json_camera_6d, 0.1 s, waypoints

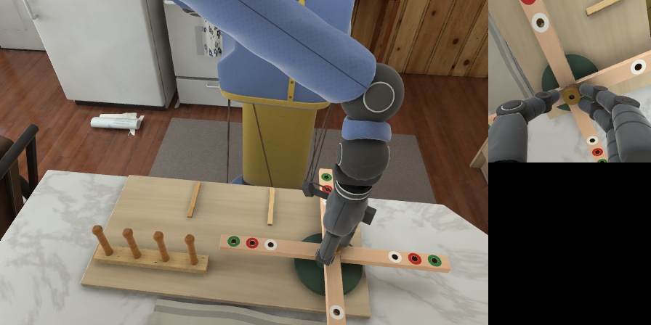R 184 173 747, 1 70 72, 54 -61 59, 33, tips 0 -28 176, 15 27 178, -15 27 178. Base. Camera 764, 0 -69 -72
{"arm": {"position": [0.184, 0.173, 0.747], "rotation": [-0.843, -0.383, 0.378, 0.538, -0.606, 0.586], "gripper": 0.033, "thumb": [0.000, -0.028, 0.176], "index": [0.015, 0.027, 0.178], "middle": [-0.015, 0.027, 0.178]}, "base": [0.000, 0.000, 0.000]}

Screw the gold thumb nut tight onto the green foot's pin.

{"arm": {"position": [0.187, 0.172, 0.746], "rotation": [-0.959, 0.206, -0.194, -0.282, -0.690, 0.666], "gripper": 0.032, "thumb": [0.000, -0.028, 0.177], "index": [0.015, 0.026, 0.178], "middle": [-0.015, 0.026, 0.178]}, "base": [0.000, 0.000, 0.000]}
